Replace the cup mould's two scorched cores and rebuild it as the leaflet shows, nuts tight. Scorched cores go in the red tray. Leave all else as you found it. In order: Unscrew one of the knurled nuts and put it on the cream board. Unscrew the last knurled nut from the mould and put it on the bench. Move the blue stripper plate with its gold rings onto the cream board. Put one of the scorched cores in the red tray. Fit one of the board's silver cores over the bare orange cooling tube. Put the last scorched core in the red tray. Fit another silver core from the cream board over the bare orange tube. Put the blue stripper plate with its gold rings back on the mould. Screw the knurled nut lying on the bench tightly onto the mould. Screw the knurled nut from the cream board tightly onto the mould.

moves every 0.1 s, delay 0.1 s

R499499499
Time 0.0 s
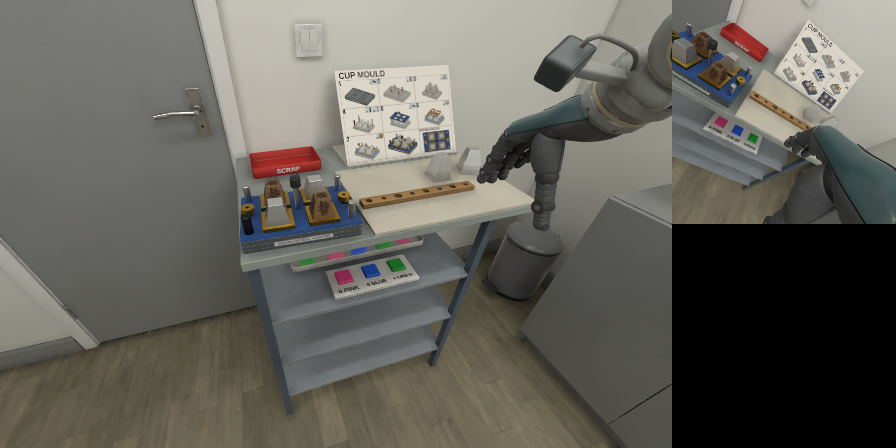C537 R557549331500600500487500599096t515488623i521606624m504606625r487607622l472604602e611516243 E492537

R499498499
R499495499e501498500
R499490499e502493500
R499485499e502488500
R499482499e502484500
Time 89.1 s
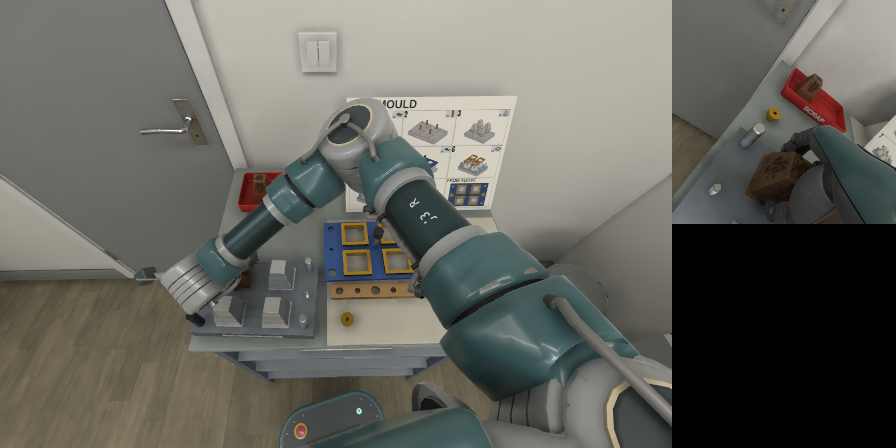C555 R441648319500600500503500600045t515516624i524576625m507577625r490540563l479539556e507561324 E484555

R500476499r500500497l500500498
R501474501
R502475506500501500500t503540487m500480493r500501497l500501498
R504479513500502500500
R509488525500505500500
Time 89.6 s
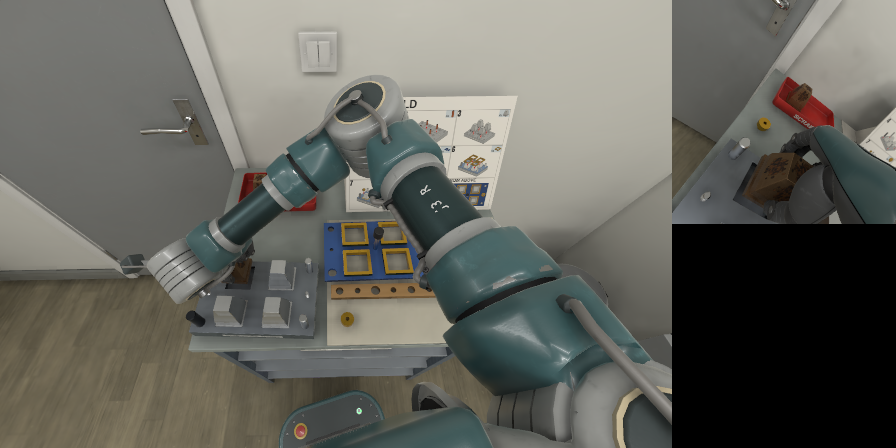C555 R442637320500600500504500600045t515515625i524576625m506576625r490541559l478540553e509554325 E484555

R514496537500507501500r500501498l500501498
R517501545500508501500
R518502548500509500500
R518503548500510500500r500502499
R517503548501510500500
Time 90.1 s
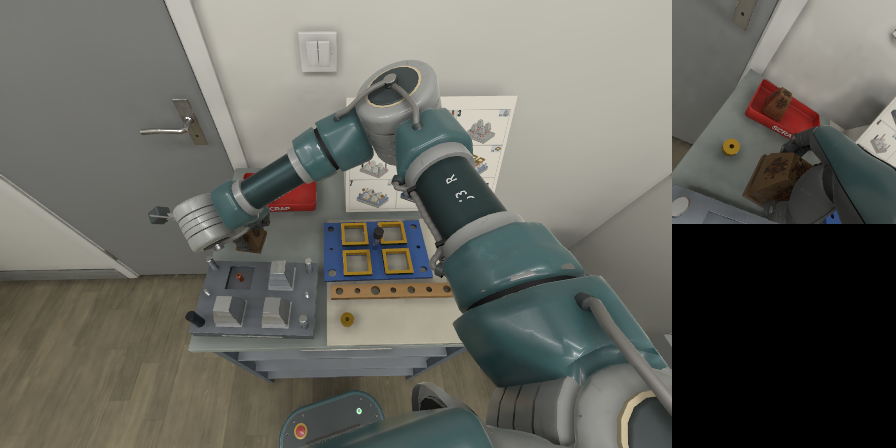C555 R449635340500600499517501599045t515515625i524575625m507576625r490542556l478542551e519552327 E484555

R518504548501509500500
R517504547500509500500
R518503547500509500500
R517502547501509500500
R517503547501509500500
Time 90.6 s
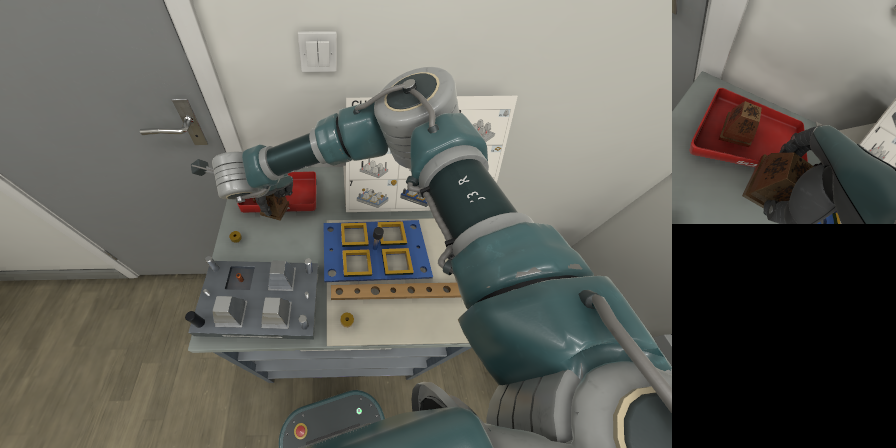C555 R458638366499600499534501594045t515515625i524575625m507576625r490543556l478542551e525555328 E484555

R516503544500509500500
R513502535500507500500
R508500525501505500500
R504499511
R501498502
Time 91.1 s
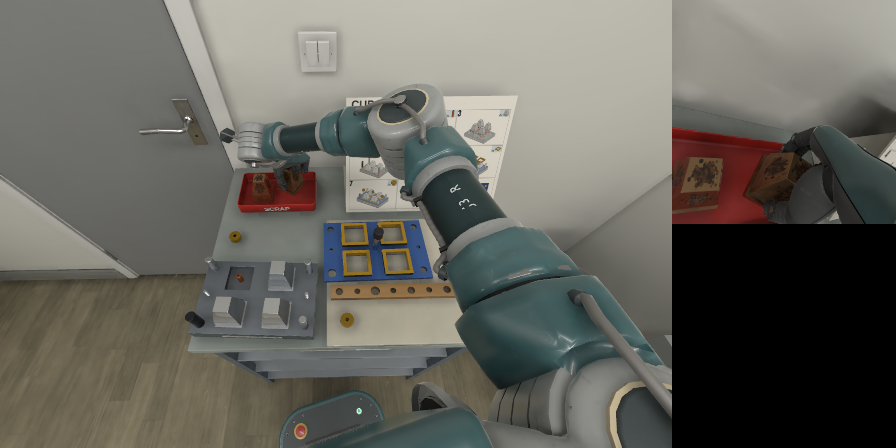C555 R466641388499600499547501588045t515515625i524575625m507576625r490544556l478542551e522559327 E484555

hold
hold
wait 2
R498497498
hold
hold
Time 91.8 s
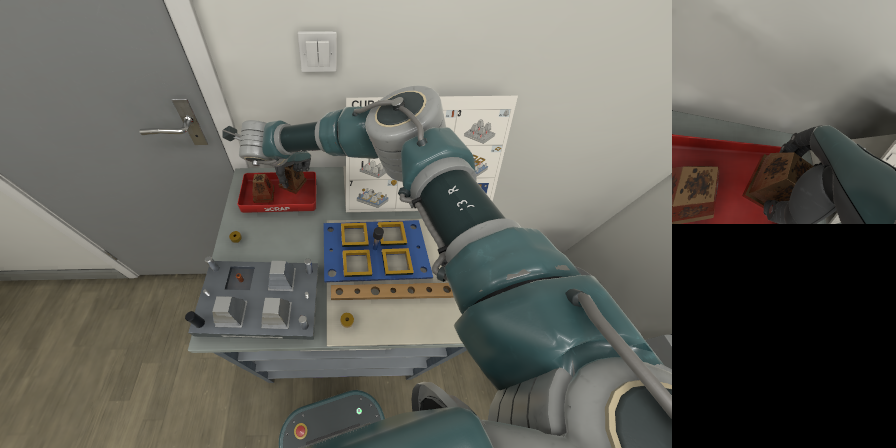C555 R466641389499600499547501588045t515515625i524575625m507576625r490544556l478542551e522560327 E484555

hold
R501509499
R502520500499500501500
R502523500
R501519500
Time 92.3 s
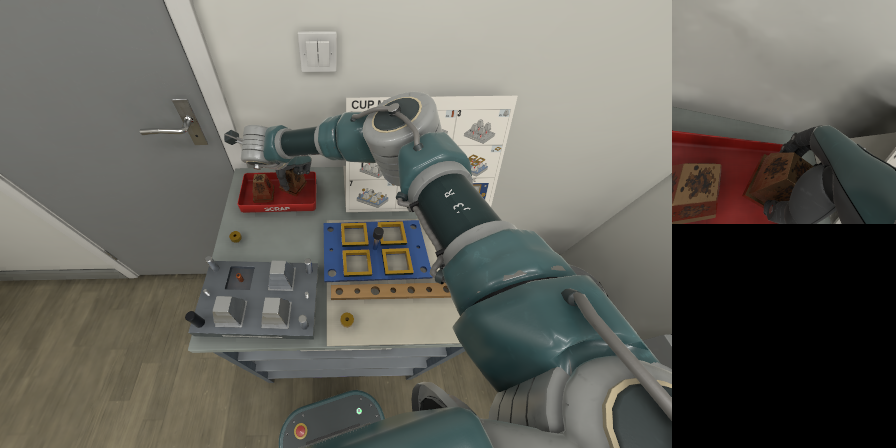C555 R467645389499600499547502588045t515515625i524575625m507576625r490544556l478542551e521562327 E484555

R500514499500500500500
R500509499
R500503498
R500501498
hold
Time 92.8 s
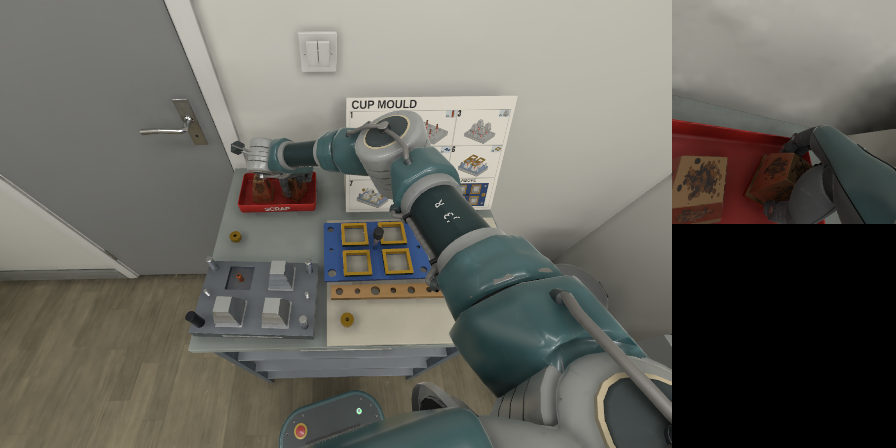C555 R467652390498600498547502588045t515515625i524575625m507576625r490544556l478542551e519567326 E484555

Rt504541486i498480495m498480493
hold
hold
hold
hold
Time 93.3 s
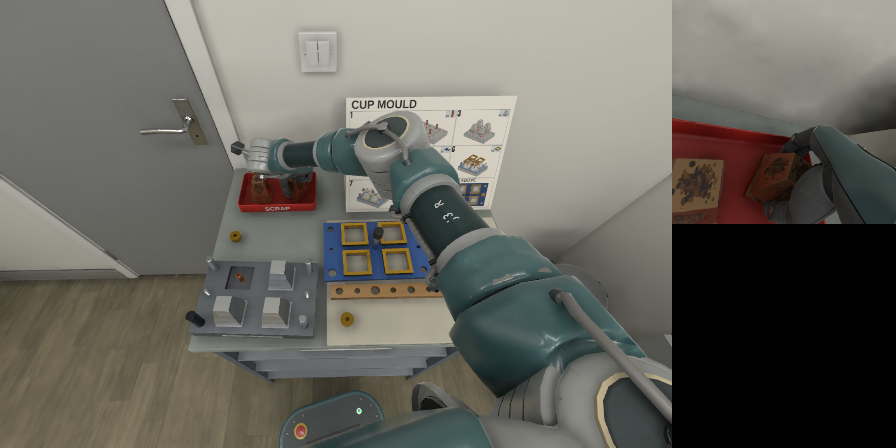C555 R467652390498600499547502588045t515515624i524575625m505575625r490544556l478542551e519567326 E484555

hold
hold
hold
hold
hold
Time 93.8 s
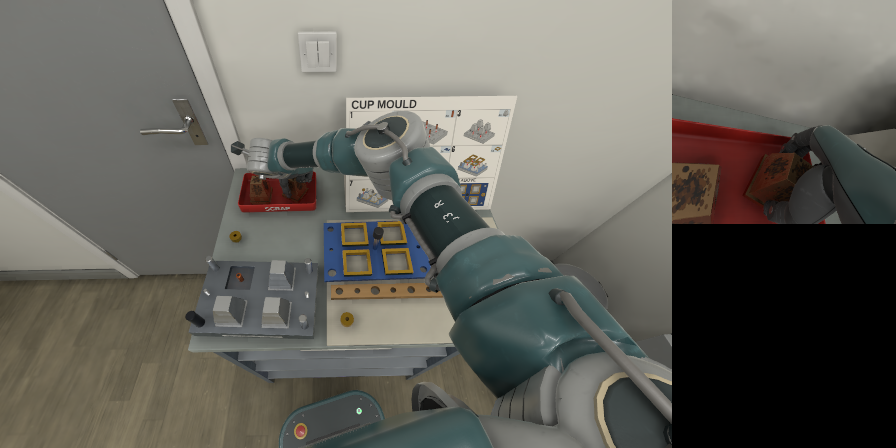C555 R467652390498600499547502588045t515515624i524575625m505575625r490544556l478542551e519567326 E484555

hold
hold
hold
hold
hold
